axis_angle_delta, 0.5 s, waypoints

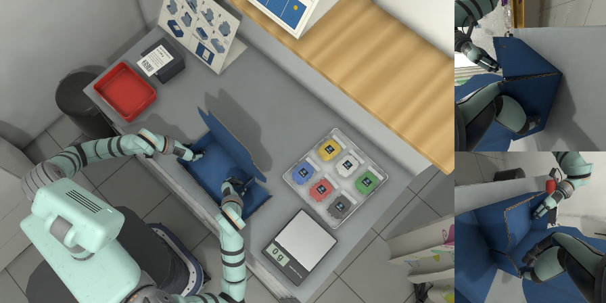R 498 -110 94, 67 -11 -73, 8 99 -8, 7, tips 12 27 104, 17 46 105, 4 47 104. L 493 105 30, 70 5 -71, -10 99 -3, 11, tips 11 -28 102, 17 -52 104, 4 -52 104. Base. Camera 257 -369 1511, 19 25 -95, 73 -68 -3

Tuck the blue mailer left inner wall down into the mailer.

right position: -1.0 -2.6 3.8; rotation: 0.55 0.83 0.07 21.8; gripper: 1.8; thumb: 0.0 -0.3 0.0; index: 0.0 0.8 0.0; middle: 0.0 0.8 0.1
left position: 0.1 0.1 -0.4; rotation: -0.09 0.02 1.00 0.5; gripper: 0.0; thumb: 0.9 -2.3 -0.9; index: -0.1 1.6 -0.6; middle: 0.0 1.5 -0.5
base: 0.0 0.0 0.0
